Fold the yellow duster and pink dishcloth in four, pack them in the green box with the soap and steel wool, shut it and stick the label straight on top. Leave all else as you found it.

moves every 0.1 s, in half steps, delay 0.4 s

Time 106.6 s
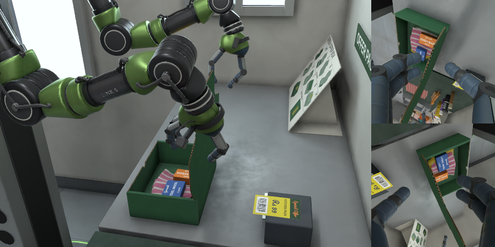C527 R501605431486589543412469536067t500457645i512541646m488541646e415575442 L525605528468589469595531491034t500526646i512475646m488475646e443575557

hold
hold
L498498501
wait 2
R496518510t500509500i500492500m500491500 L491516493
R493536520500498500500t500512500i500488500m500488500 L483534485501500502500
R491554530t500512500i500488500m500488500 L476552480
R490558532t500504500i500497500m500498500 L475558478
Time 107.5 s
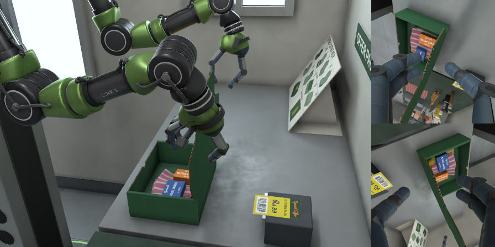C527 R501605431486589543412469536067t500457645i512541646m488541646e415575442 L525605529468589469595531491034t500526646i512475646m488475646e443575557

R490556528t500506499i500495499m500495499 L476554480
R490548524t500502500i500497500m500497500 L478548483
R492532516t500504500i500496500m500496500 L486530488
Rt500500501i500500501m500500501
Rt500510498i500493499m500493499 L496504500
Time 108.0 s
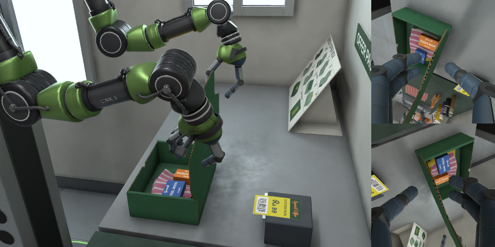C527 R499616437485589543412468535042t500471645i512529646m488529646e412576445 L521616524467589469594532491034t500526646i512475646m488475646e439576557

Rt500502500i500498500m500498500
Rt500505499i500495499m500495499
Rt500497502i500501501m500501501
Rt500502501i500496501m500497501 Lt500495500i500504501m500504501
Rt500503501m500497501
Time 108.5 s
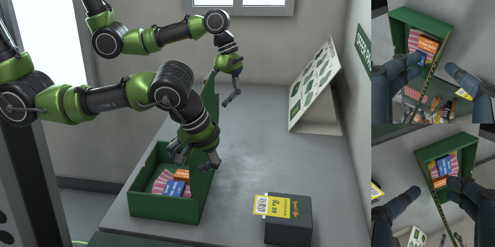C527 R499619438485589543412469535030t500477644i512524646m488524646e410577446 L519619524467589469594532491034t500526646i512475646m488475646e437577556

Rt500505500i500495500m500495500 Lt500495500i500504500m500504500
Rt500505500i500494500m500494500 Lt500495500i500506500m500506500
Rt500505500i500494500m500495500 Lt500495500i500506500m500506500
Rt500505500i500494500m500495500 Lt500495500i500505500m500505500
Rt500505500i500494500m500494500 Lt500495500i500506500m500506500
Rt500505500i500494500m500495500 Lt500495500i500506500m500506500
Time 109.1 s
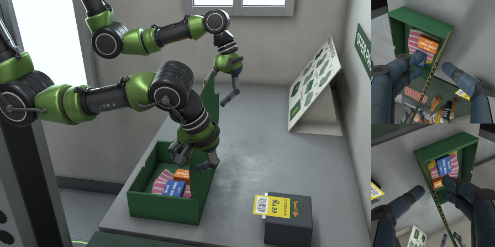C527 R499619438485589543412469535022t500480645i512519647m488519647e410577446 L519619524467589469594532491024t500520646i512480647m488479647e437577556

Rt500505500i500494500m500494500 Lt500495500i500506500m500506500
Rt500505500i500494500m500494500 Lt500495500i500506500m500506500
Rt500505500i500494500m500494500 Lt500494500i500506500m500506500
Rt500501499i500498499m500498499 Lt500500499i500506500m500506500
Rt500509496i500494497m500492496 Lt500495497i500504498m500505497
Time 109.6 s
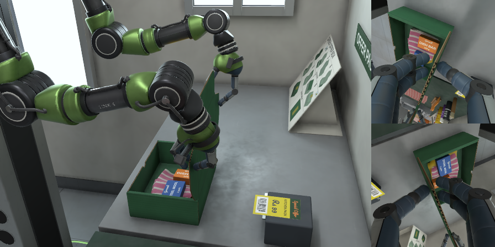C527 R499619438485589543412469535006t500488645i512511647m488512647e410577446 L519619524467589469594532491008t500513646i512488647m488488647e437577556

Rt500517490i500488493m500485492 Lt500486493i500509495m500512494
Rt500523487i500484491m500481490 Lt500477488i500514492m500517491
Rt500521488 Lt500477487i500514492m500518490
Rm500481491 L498498501t500478488i500515492m500519490
hold
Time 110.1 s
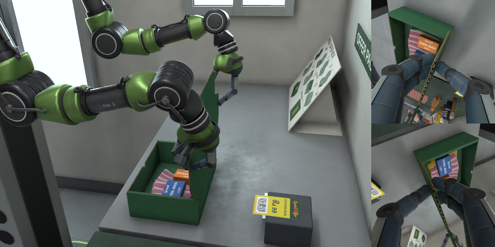C527 R499619438485589543412469535000t500492644i512505645m488509646e410577446 L519619524467589469594532491000t500509645i512496645m488492647e437577556

Lt500479489
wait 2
R492498501500516500500 L491498504500484500500
R484498504500532500500 L483498505500468500500
R473498509500554500500 L472498505499446498500
R466496512500568500500 L465498504499432498500
R464496517500578500500 L461498499499422498500
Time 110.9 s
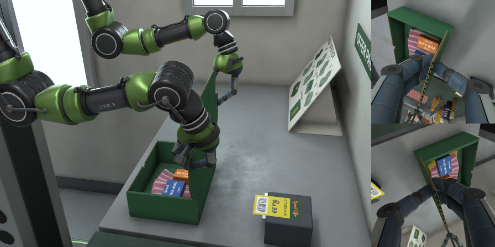C527 R499619438485589543412469535000t500492644i512505645m488509646e409577446 L520619523467589469594532491000t500508644i512496645m488492646e436577557

R465496521500582500500 L459498496500418500500
R471498525500584500500 L463498490500416500500
R476498530500584500500 L465500484500416500500
R479500533500584500500 L465500480500416500500
R479500537499582498500 L462502477499416498500t500479489i500513493m500521490
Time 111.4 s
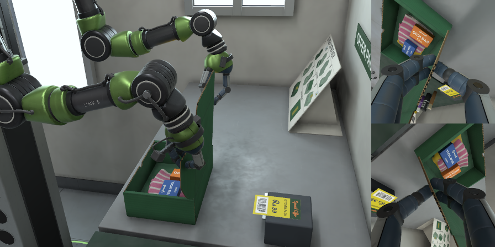C527 R494619440504589545433469568000t500492644i512504645m488509647e397580450 L514619524483589458590531530000t500508644i512497645m488491647e422580558

R477502538500582494500t500520489i500487493m500480489 L461504475496418495500
R474506541500582489500 L459508476494418490500
R470510543501580482500 L455512476489420485500
R467516544502578473500 L449518476486422478500
R458526544502572464500 L441528479483428470500
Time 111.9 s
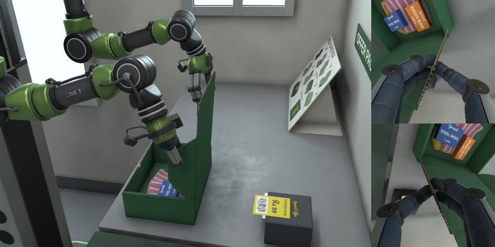C527 R489619447531589533487470594000t500492644i512504645m488509647e385581453 L507619520514589457554530579000t500508644i512496645m488491647e411581561

R448536541502562454500 L435538484478438459500
R438552533495540441500 L428556498477462447500
R429566523488514431500 L424570510478486433500
R428580515480494426500 L428584519484506426500t500481490m500521489
R430582510476484428500 L434588523490516426500
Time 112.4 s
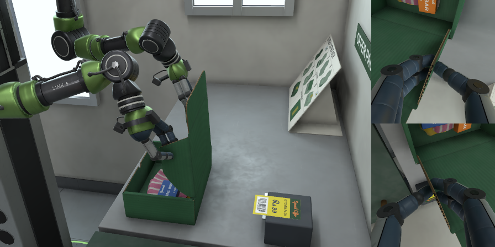C527 R484621454557582511529467590000t500492644i512504645m488510646e370580451 L499621517546581464515532593000t500508644i512496645m488491647e398580570

R443576509478482438500 L448582520493518436500m500522488
R459562506482484451500 L462568514496516450500
R476538506489490470500 L477546507496510469500
L488526503498506486500
hold
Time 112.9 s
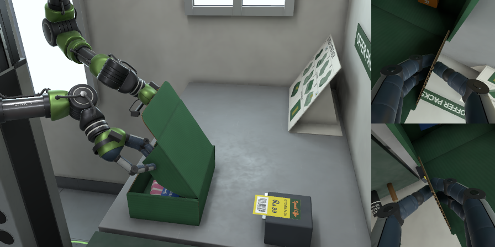C527 R471634457589546499519466592000t500492644i512504645m488510646e352574436 L486634519580546461525534591000t500507644i512496645m488490647e389573591

hold
R498500501
hold
Rt500519490i500487494m500478489 L500500500500500500500
hold
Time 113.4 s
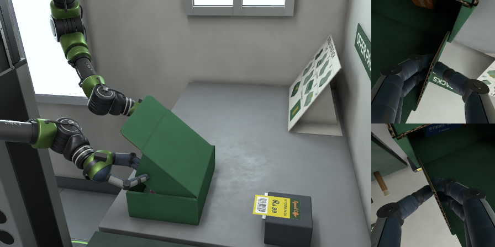C527 R467640458595530501508470595000t500492644i512504645m488510646e354574433 L482640520584530455536530588000t500508644i512496645m488491647e392573593

hold
hold
L500500500500500500500
hold
hold
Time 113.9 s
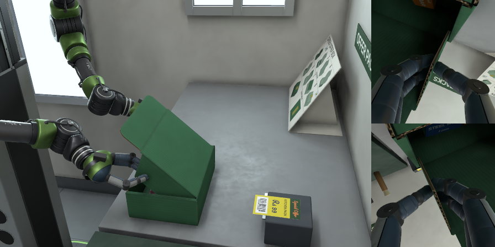C527 R467640458595530501508470595000t500492644i512504645m488509646e354574433 L482640520584529455536530588000t500508644i512496645m488491647e392573593

L498500501m500523488
hold
Lt500490496i500507497m500512495
Lt500499500i500501500m500501500
Lt500501500i500499500m500499500
Lt500503500i500497500m500498500
Lt500503499i500496499m500497499
Lt500508500i500490500m500493499
Lt500518500i500482501m500485499
Lt500519501i500480502m500483500
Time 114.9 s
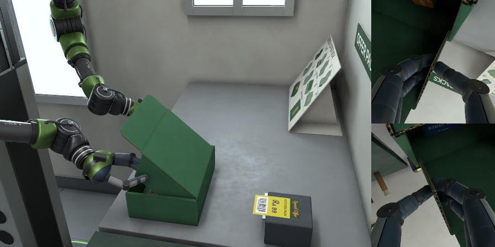C527 R467640458595530501508470595000t500492644i512504645m488509646e354574433 L482639520585529455536530588002t500510645i512494645m488488647e392573593

Li500485501
Li500491500
Li500496500
hold
hold
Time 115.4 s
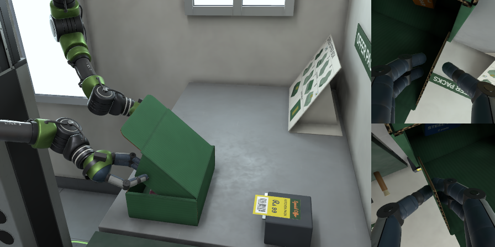C527 R467640458595530501508470595000t500492644i512504645m488509646e354574433 L482640520584529455536530588036t500528645i512476646m488474647e392573593

hold
L490498506
L471494514501500502500
L449482532496498502500
L430464551488494503500
L429438569472486505500
L444414578454476510500
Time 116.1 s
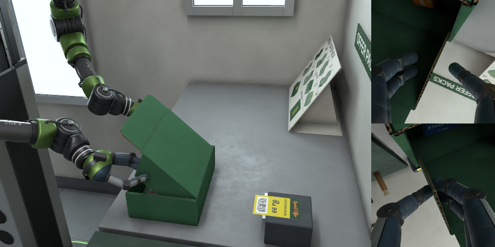C527 R467640458595530501508470595000t500492644i512504645m488509646e354574433 L481639521584530455536530588045t500532645i512470646m488470647e392572595

L463390568441468514500
L481370543433464517500
L491364504430462519500
L497368467429462521500
L497382432430464525500
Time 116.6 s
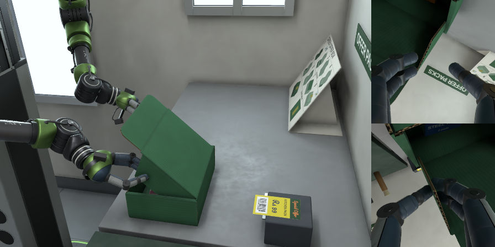C527 R467640458595530501508470595000t500492644i512504645m488509646e354574433 L469626534588525459524550583045t500532645i512470646m488470647e397562615

L499398405431466527500
Rt500518491m500478488 L501424384435468527500
L505454368442474527500
L508482360450478525500
L508502360456482525500
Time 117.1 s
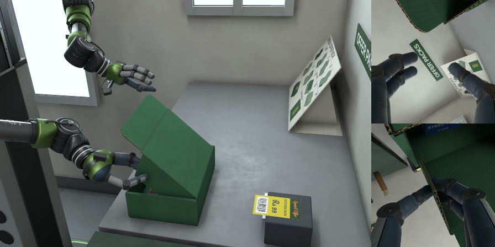C527 R467640458595530501508470595000t500492644i512504645m488509646e354574433 L467603530593522471497584555045t500532645i512470646m488470647e398561618

L501520384464486517500
L487536419472492505500
L476550458482496493500
L466560486489500485500
L464568502492502482500
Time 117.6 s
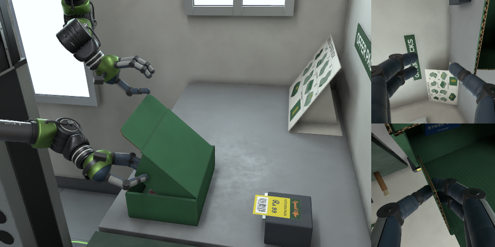C527 R467640458595531501508470595000t500492644i512504645m488509646e354574433 L469596503593530478473595517045t500532645i512470646m488469647e403575594

L466574508495502478500
L473560509495502478500t500504501
L481534506496502480500t500505501
L486510504496502486500t500505501
Lt500505501
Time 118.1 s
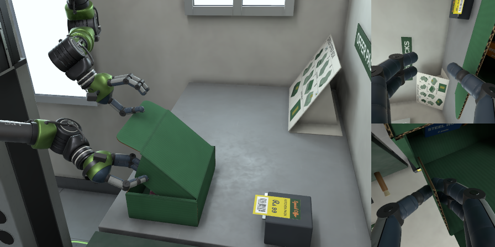C527 R467641458595531501508470595000t500492644i512504645m488509646e354574434 L463606496595522478479598505042t500528645i512470646m488469647e409575593

L497500503498500496500t500505501
hold
Lt500505500
hold
Rt500514493i500490495m500483491
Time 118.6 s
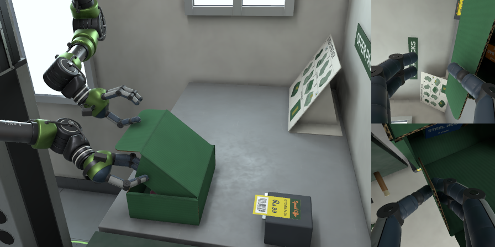C527 R467640458595530501508470595000t500492644i512504645m488509646e354574433 L460611496597511477489599503044t500531646i512470646m488469647e412575594

Rt500505498i500496499m500494498
Rt500499500i500501500m500501500
Rt500498500i500502500m500502500
Rt500497500i500504500m500503500
Rt500497500i500505500m500504500
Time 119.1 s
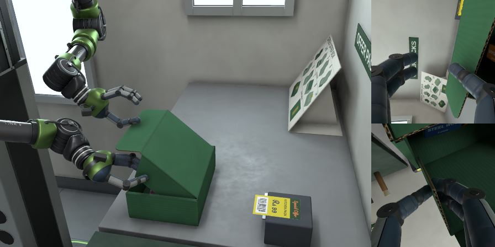C527 R467640458595531501508470595000t500491644i512504645m488509646e354574433 L460611497597511477489599502045t500532645i512470646m488469647e412575594

Rt500487500i500515501m500512500 Lt500502500
Rt500486500i500515501 L501500502
Rt500490500i500513501m500509500 Lt500501500
hold
Lt500500501
